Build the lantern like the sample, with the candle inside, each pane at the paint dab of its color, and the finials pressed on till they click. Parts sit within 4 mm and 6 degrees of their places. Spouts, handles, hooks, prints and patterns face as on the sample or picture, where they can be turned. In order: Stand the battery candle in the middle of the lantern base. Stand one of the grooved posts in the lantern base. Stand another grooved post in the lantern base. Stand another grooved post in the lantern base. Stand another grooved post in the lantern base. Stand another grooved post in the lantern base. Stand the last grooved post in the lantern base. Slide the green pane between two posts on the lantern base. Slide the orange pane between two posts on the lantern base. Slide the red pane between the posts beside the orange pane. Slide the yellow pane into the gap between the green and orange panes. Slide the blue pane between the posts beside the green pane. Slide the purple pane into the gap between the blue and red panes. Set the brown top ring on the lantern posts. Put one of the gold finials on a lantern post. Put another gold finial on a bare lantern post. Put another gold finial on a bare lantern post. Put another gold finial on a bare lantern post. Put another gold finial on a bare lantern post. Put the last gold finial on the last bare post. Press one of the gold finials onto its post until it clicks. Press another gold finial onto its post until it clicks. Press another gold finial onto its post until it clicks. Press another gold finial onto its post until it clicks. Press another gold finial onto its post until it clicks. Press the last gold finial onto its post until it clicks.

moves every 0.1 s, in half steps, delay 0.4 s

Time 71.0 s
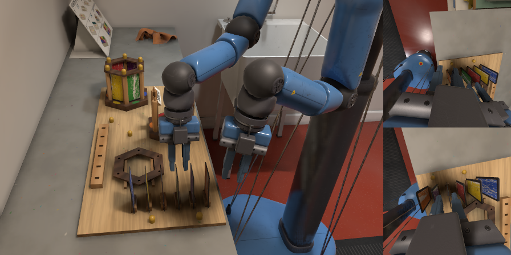C535 R497649410503597478401500486023e542587491 L526632386485598488402486514023e597605438

R502534501
R502552501
R503564502
R503558502
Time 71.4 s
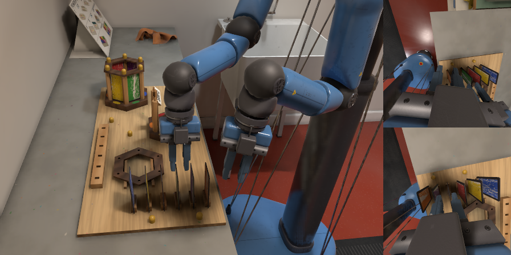C535 R497649410503597478401500486023e542587491 L526632386485598488402486514023e597605438

R503540502500500500477
R503520502
hold
hold
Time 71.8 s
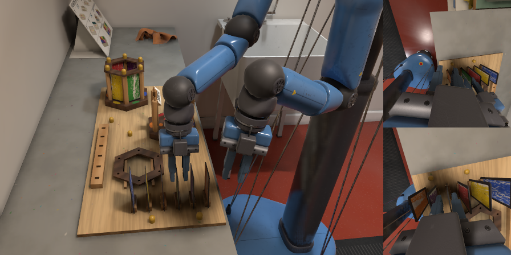C535 R497661410503597478401500486023e540585488 L526632386485598488402486514023e597605438

hold
hold
R503500502
hold
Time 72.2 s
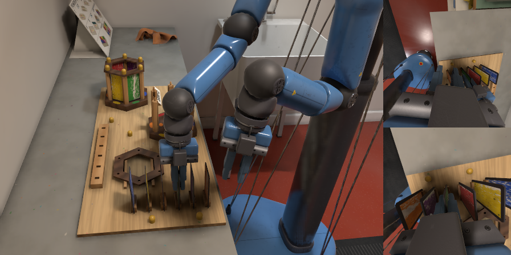C535 R497665410503597478401500486006e539584487 L526632386485598488402486514023e597605438

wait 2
R502484504
R503466502
R503450502
R504438505
R502422511500502500500
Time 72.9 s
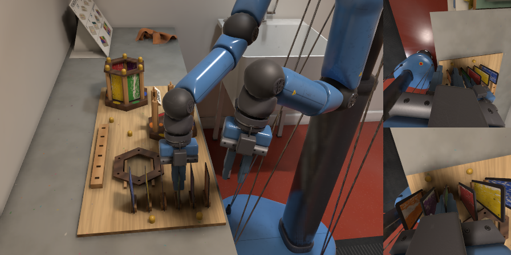C535 R497665410503597478401500486006e540584488 L526632386485598488402486514023e597605438

R502412523502508501500
R503418547503518499500
R504432572504528498500
R501452594503536499500 L503500502
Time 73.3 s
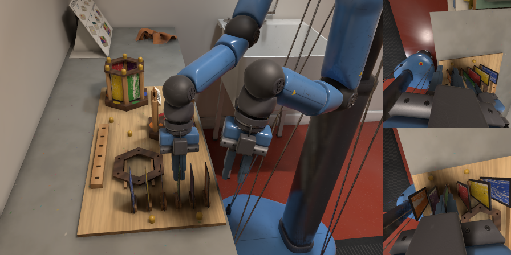C535 R497653411503597478401500487006e542587491 L526632386485598488402486514023e597605438

R501468608503542499500
R502476614503544499500
R501478613503546499500
R501478613503546499500
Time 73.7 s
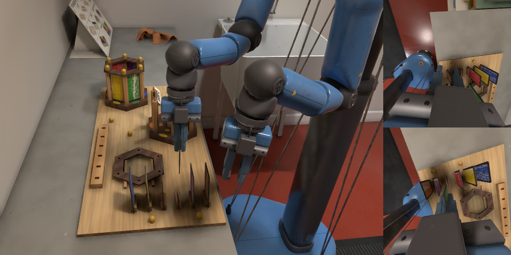C535 R497636422500598479400500503006e546594502 L526632386485598488402486514023e597605438

R501478613503544499500
R502478611502544501500 L503502499
R502478611499546502500
R501480608498544503500
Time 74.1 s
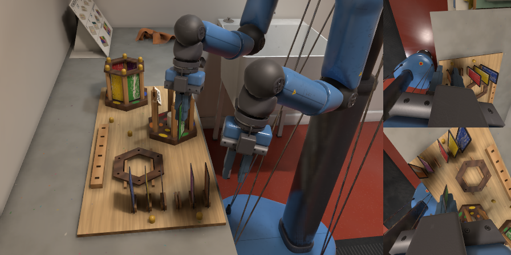C535 R497630447493598481407500536006e554601517 L526632386485598488402486514023e597605438

R500482598498540503500
R501494575499530502500
R502508549500520500500
R501520524
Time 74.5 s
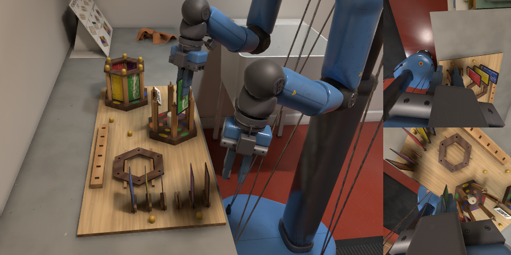C535 R497624471486598483424500565006e562605529 L526632386485598488402486514023e597605438

R502528508501504498500
R502524501
R503514499
R503510499
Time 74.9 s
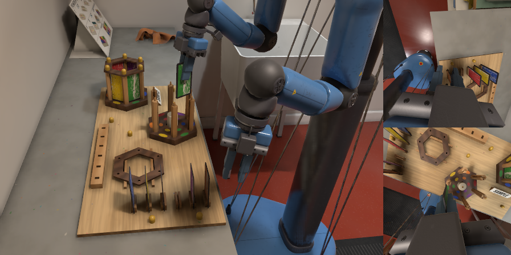C535 R497624486482597485438500578006e568605534 L526632386485598488402486514023e597605438

R502508501
hold
hold
hold
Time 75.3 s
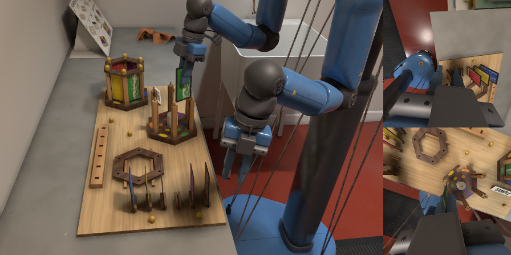C535 R497628486483598486439501579006e569605535 L526632386485598488402486514023e597605438

hold
R504500501
R506500499
hold
R503502499
hold
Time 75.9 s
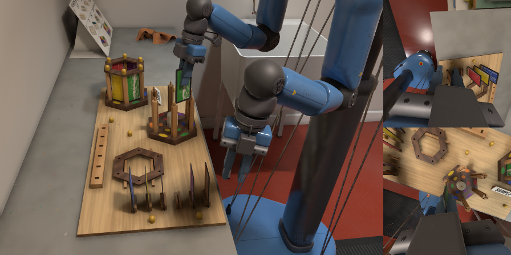C535 R496628486483598486438501579006e569605535 L526632386485598488402486514023e597605438

hold
R502504501
R502506501
R503510499
R503512499
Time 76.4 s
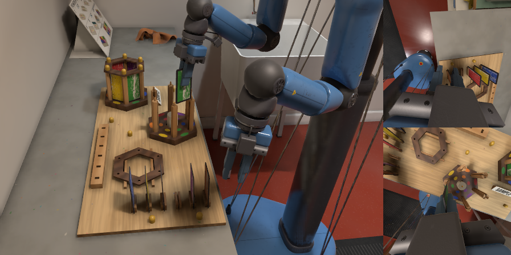C535 R497629486483598486438501579006e569605535 L526632386485598488402486514023e597605438

R503510499
hold
hold
hold
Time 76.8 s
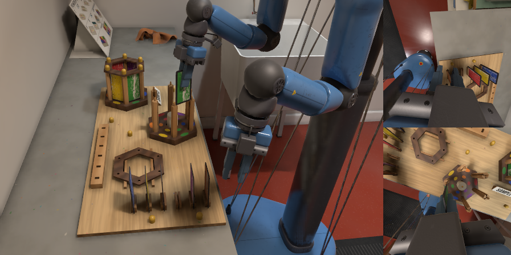C535 R497630486483598486438501579006e570606535 L526632386485598488402486514023e597605438

R502514501
R502532501
R503552499
R504568501
R504574501
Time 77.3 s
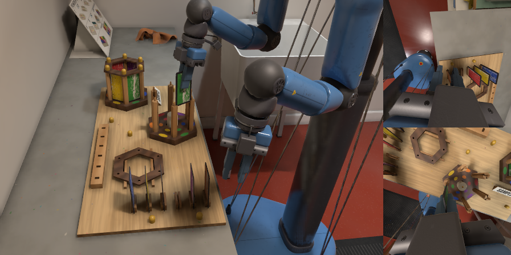C535 R497631486483598486438501579006e570606536 L526632386485598488402486514023e597605438

R502574501
R502568501
R503560499
R503542499
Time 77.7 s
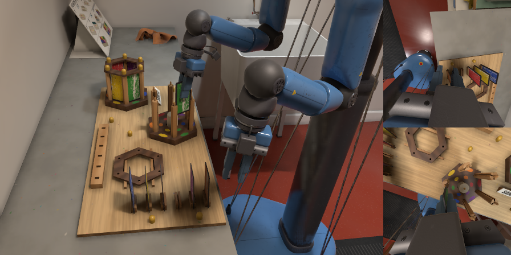C535 R497644486483598486438501579006e574606538 L526632386485598488402486514023e597605438

R503524499
R502512501
hold
hold
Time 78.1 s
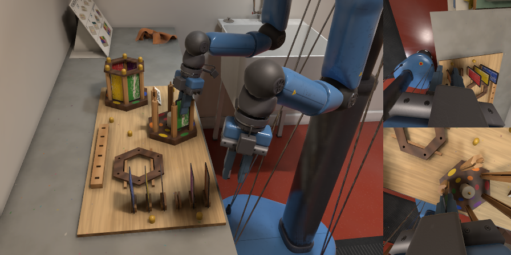C535 R497658486483598486438501579006e575605539 L526632386485598488402486514023e597605438

hold
hold
R503502499502500501517
hold
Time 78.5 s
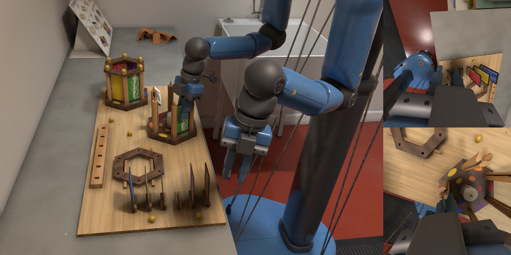C535 R497660486483597486438501579006e575605539 L526632386485598488402486514023e597605438

hold
hold
hold
R502500501
R502498501 L502502501
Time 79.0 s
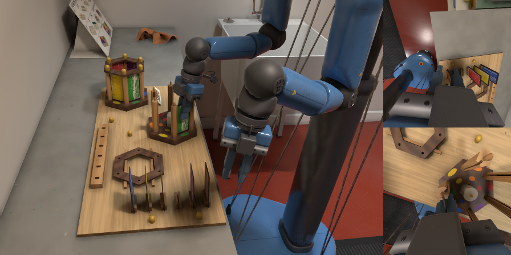C535 R497660486482598486438500579006e575605539 L526632386485598488402486514023e597605438

R503486499 L501506510500498500500
R503470499 L497514519499494497500
R503444499 L489526538502490494500
R502426501 L483536556501484491500
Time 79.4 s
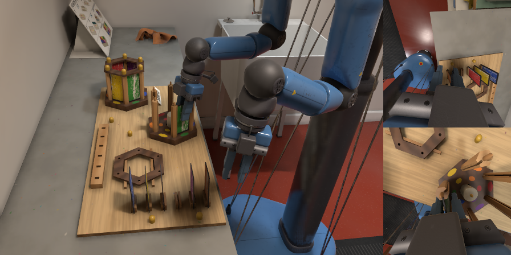C535 R496660486483598487438500579023e575605539 L526632386485598488402486514023e597605438

R501428506 L477546571499480490500
R500446514 L473550578499478490500
R496468536501504498500 L475546575501478491500
R490484560504506498500 L479540565501482491500
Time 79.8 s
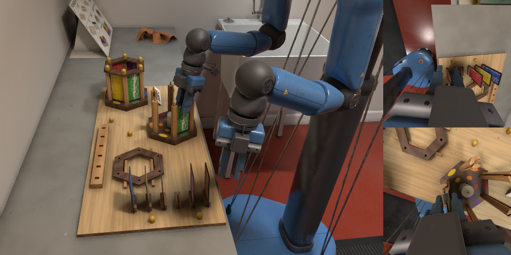C535 R497648486482597486438500579023e574605539 L524637394490599487401491506023e599604437

R485490586506508499500 L487528546502488494500
R481490607506510499500 L491516528501492498500
R480490616507510497500 L497508515
R480490618507512497500 L502504504500498500500
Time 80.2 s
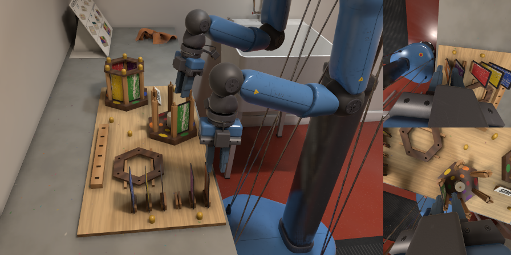C535 R495640494483598488440500580023e574606538 L518647410500599485400499490023e598605432

R478490617507512500500
R477490619507512500500
R477490619508510498500 L502500501
R476490621508510498500
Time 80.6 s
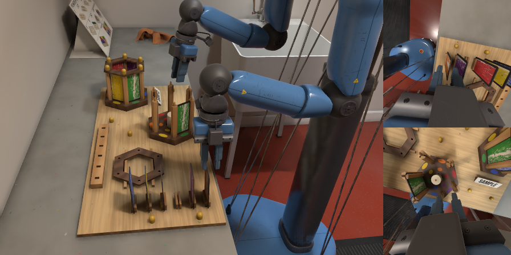C535 R490637518484598493447498585023e576605538 L517649414502599485401500486023e597605431

R476490621507512500500
R478488617507512500500
R481488609508510498500
R482492598507510500500
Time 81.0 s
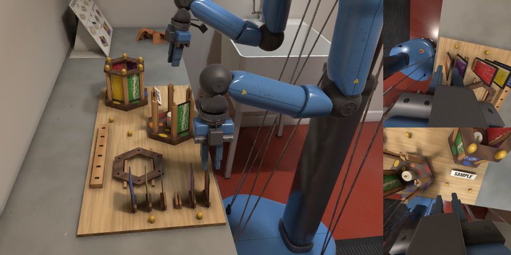C535 R485635544485599498453494588023e571606537 L517649414502599486401500486023e597605431

R486494569504506501500
R492496542504504501500
R499498521
hold
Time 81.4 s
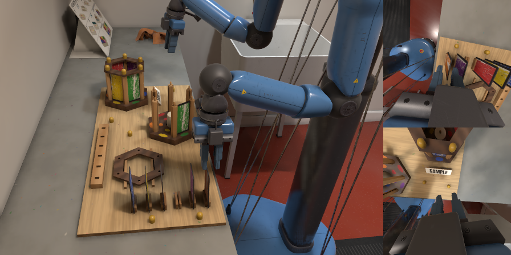C535 R481632567486599504461491591023e562605541 L517649414502599486401500486023e597605431

hold
hold
L503518499
L503536499
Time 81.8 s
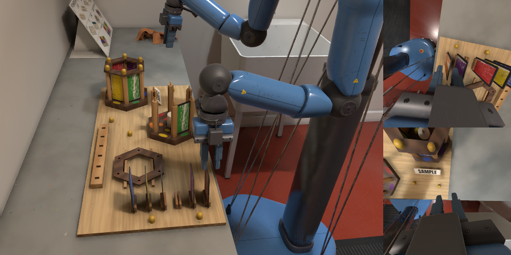C535 R480632573486599506462489592023e559604542 L517649414502599486401500486023e597605431

L503556499
L501568498502500501500
L501560498
L500542500500500500477
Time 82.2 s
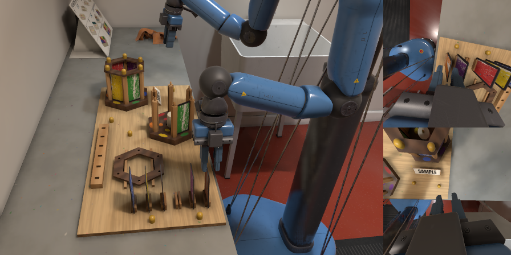C535 R480632573486599506462489592023e559604542 L517653414502599486401500486023e597605431

L502522501
L502508501
hold
L503502499
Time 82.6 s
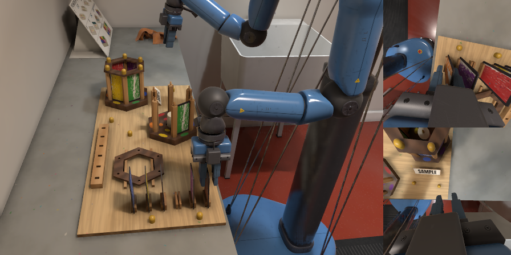C535 R480632573486599506462489592023e559604542 L517665413502599486401500486023e597605431

hold
hold
hold
hold
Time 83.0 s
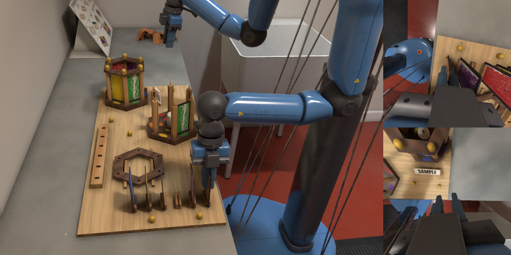C535 R480632573486599506462489592023e559604542 L517666413502599486401500486006e597605431

L503486499
L503470499
L503454499
L502440501
L501420503499502504500
L497406505500504507500
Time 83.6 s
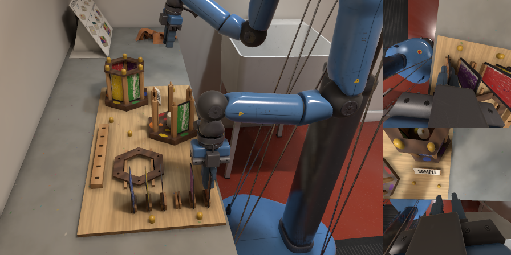C535 R480632573486599506462489592023e559605542 L517664413502599486401500486006e597605431

L493412514500516507500
L484426528499532504500
L474444547500552507500
L464460563501566510500
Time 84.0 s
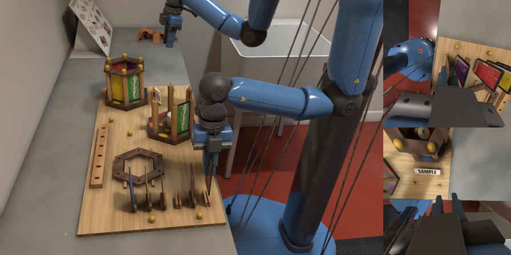C535 R480632573486599506462489592023e559604542 L516649414499599486401498487006e597605431

L462476569501572506500
L464486570501574503500
L465490572502576501500
L466492571500576500500
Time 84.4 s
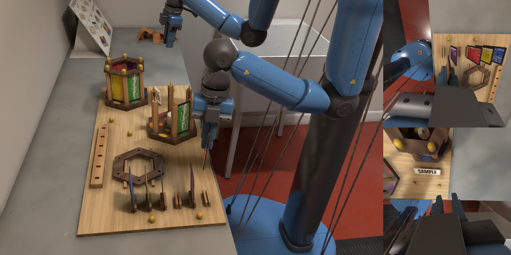C535 R480632573486599506462489592023e559604542 L511633421490599488402492517006e594605430

L466492571498576499500
L466492571497576501500
L466492571499576502500
L467490569497576501500
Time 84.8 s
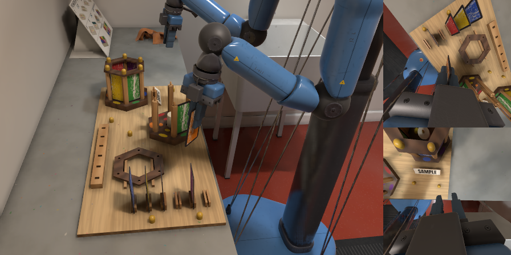C535 R480632573486599506462489592023e559604542 L503630437483599496427491568006e586606430

L469490570497574501500
L469492570497574501500
L469492570497576501500
L467490569497576501500
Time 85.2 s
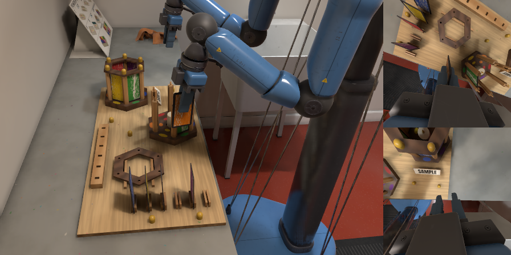C535 R480632573486599506462489592023e559604542 L495628453483598504477492597006e576605433

L467490569496576502500
L469490570496574502500
L470490569497574501500
L470490569497576501500
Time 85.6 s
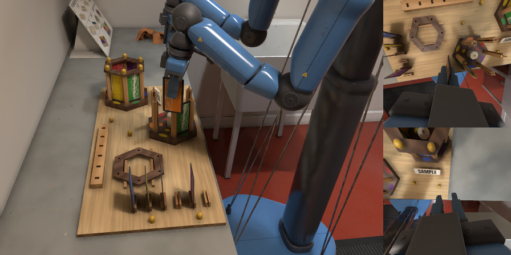C535 R480632573486599506462489592023e559604542 L488626468487599510533495594006e564602439

L469490566498574503500
L471492562499568504500
L480502549501554503500
L486512532501536503500
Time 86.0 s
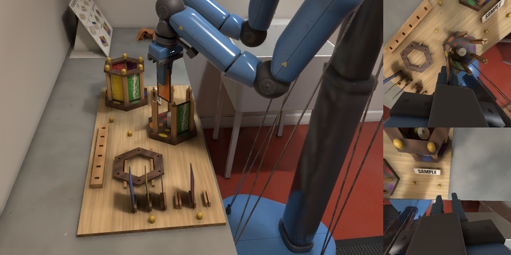C535 R480632573486599506462489592023e559604542 L480624484493599513579498561006e551597447

L495520516502520501500
L501526506
L503522499
L503514499
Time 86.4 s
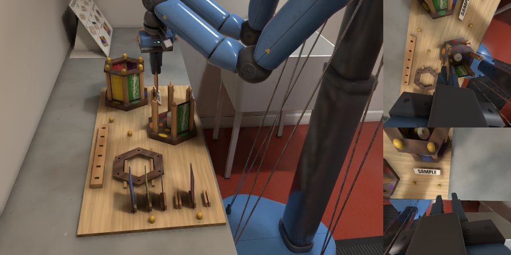C535 R480632573486599506462489592023e559605542 L474623496498599514598499519006e544592453

L503508499
L503506499
L503504499
hold
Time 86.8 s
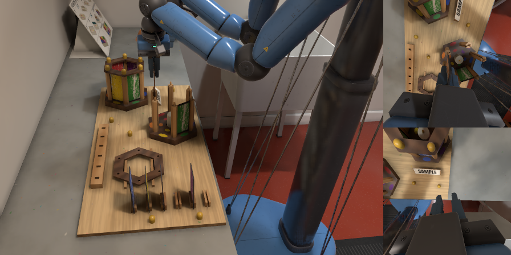C535 R480632573486599506462489592023e559604542 L473628497499599515599500513006e544592453

hold
L503504499497498501500
L503508499
L503512499
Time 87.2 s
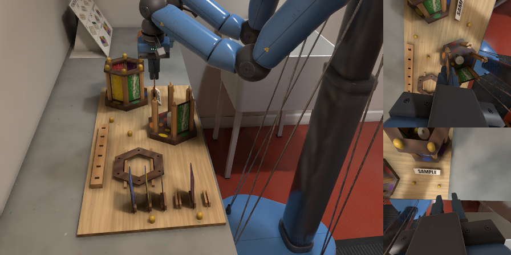C535 R480632573486599506462489592023e559604542 L473629497498599515599500513006e545592452

L503512499
L503508499
hold
hold
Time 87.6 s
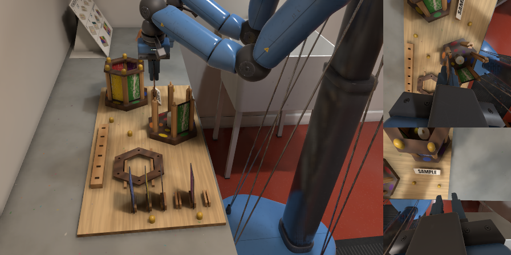C535 R480632573486599506462489592023e559604542 L473631497498599513599500514006e545593453

L503500499
L503494499
L502492501
L503492499
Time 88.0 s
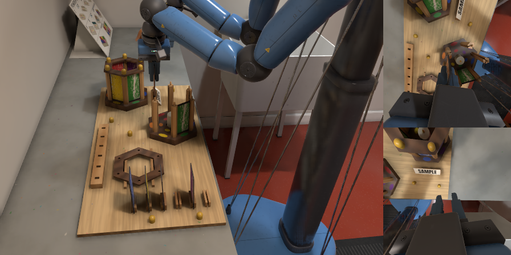C535 R480632573485599506462489592023e559604542 L473631497498599514599500514006e545593452

hold
hold
hold
hold
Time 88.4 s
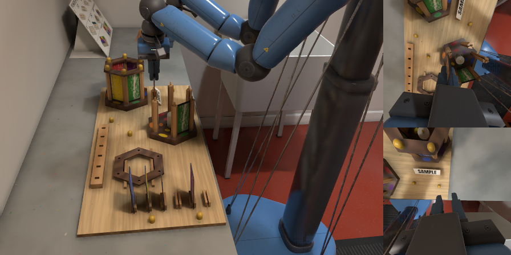C535 R480632573486599506462489592023e559605542 L473630497498599513599500514006e545592453

L502504501
L502508501
L504510501
L504512501
L503508499
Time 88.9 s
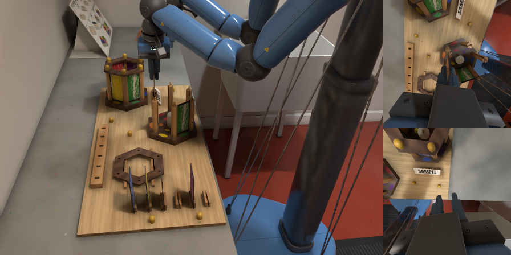C535 R480632573486599506462489592023e559604542 L473629497498599513599500514006e545592453

hold
hold
hold
L503514499
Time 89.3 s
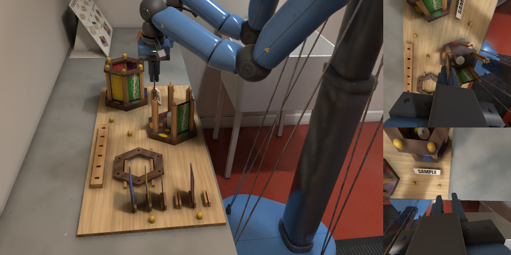C535 R480632573486599506462489592023e559604542 L473632497498599513599500514006e545593452

L504532501
L504552501
L502566501
L503574499
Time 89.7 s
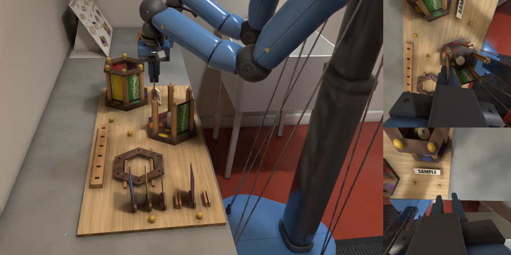C535 R480632573486599506462489592023e559604542 L473633497498599513599500514006e545593452

L503574499
L503568499
L503560499
L504542501
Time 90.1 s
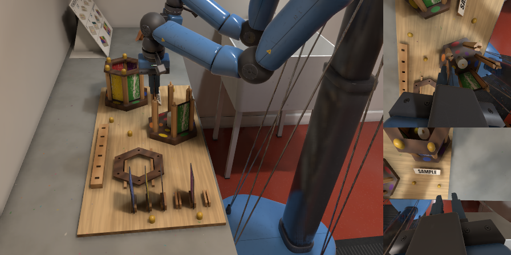C535 R480632573486599506462489592023e559604542 L473647497499599513599500514006e547594451

L504524501
L503510499
hold
hold
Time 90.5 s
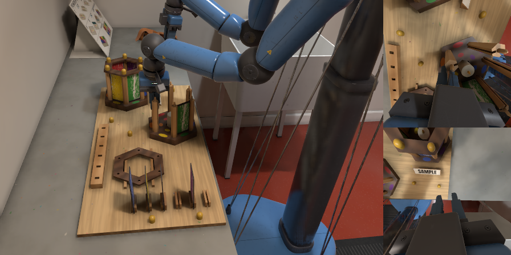C535 R480632573486599506462489592023e559605542 L473660497498599513599500514006e547594451

L503500499499500502517
hold
L504500501500500500500
hold
L503500499
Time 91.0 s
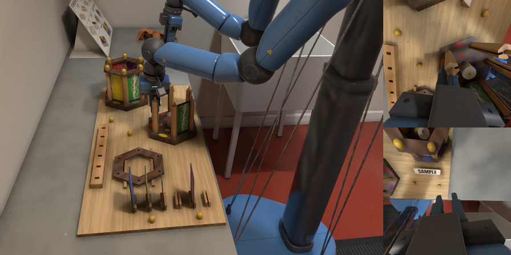C535 R480632573486599506462489592023e559604542 L473661497498599513599500514006e547594451

hold
L503492499
L503478499
L503456499
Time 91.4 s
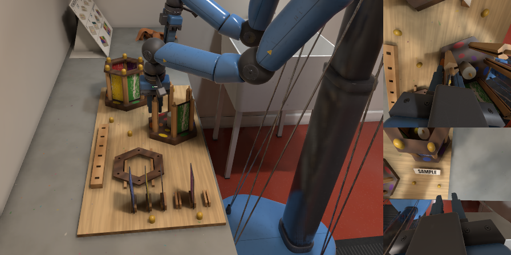C535 R480632573486599506462489592023e559604542 L473661497498599513599500514023e547594451

L503430499
L504418498
L505424492
L506446476
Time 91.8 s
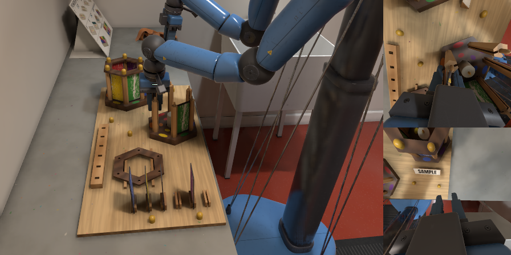C535 R480632573486599506462489592023e559604542 L473656497498599513599500514023e547594451

L510470456
L513492429
L517508404
L522516390
